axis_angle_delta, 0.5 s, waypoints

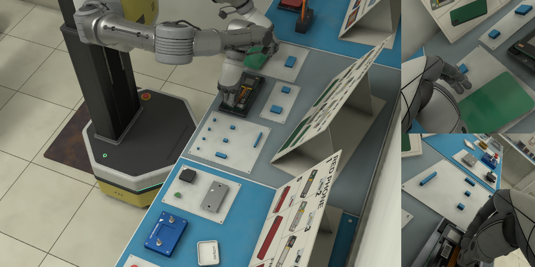R 559 -175 25, 2 -6 -100, 1 -100 6, 0, tips 19 45 122, 20 56 123, 7 48 68, -11 46 61. L 545 98 30, 1 -1 -100, -99 11 -1, 81, tips 11 -2 134, 26 -99 135, 7 -100 135, -11 -43 71. Camera 1024 -1226 1292, -31 55 -78, 91 42 -7

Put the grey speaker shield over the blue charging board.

right position: -0.1 -0.3 0.0; gripper: 0.0; thumb: 0.1 0.9 -0.4; index: 0.2 -0.9 -0.5; middle: 0.0 0.0 -0.1; ring: 0.0 0.0 0.0
left position: 0.1 0.0 0.0; rotation: 0.78 -0.61 -0.15 0.1; gripper: 8.1; thumb: 0.0 0.0 0.0; index: 0.0 0.0 0.0; middle: 0.0 0.0 0.0; ring: -0.1 0.0 0.0
